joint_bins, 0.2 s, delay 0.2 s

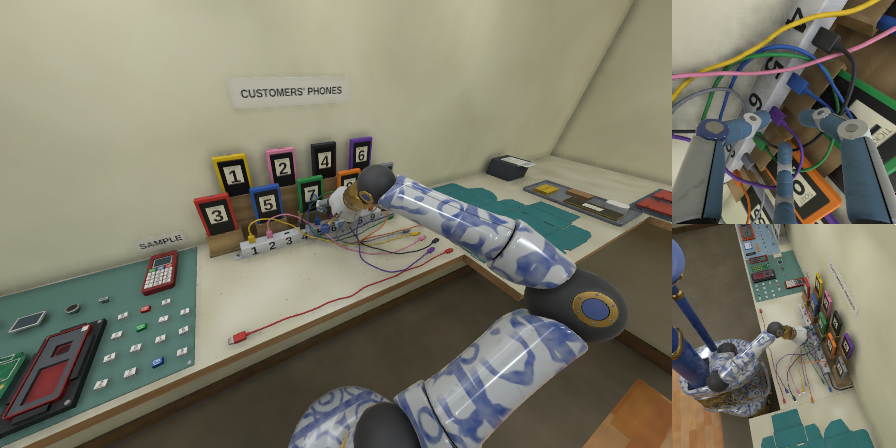R joints -81 -53 -57 112 -67 58 33, 523 -127 70, 75 0 -67, 67 1 75, 38, tips 0 -26 147, 23 13 147, -24 15 146. Torso joints 196. Base. Head -26 35. Camera 19 112 418, 74 -36 -57, -44 -90 0

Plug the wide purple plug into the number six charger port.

121 143 131 108 155 159 143 71 128 128 128 127 127 128 129 127 129 127 128 128 128 128 128
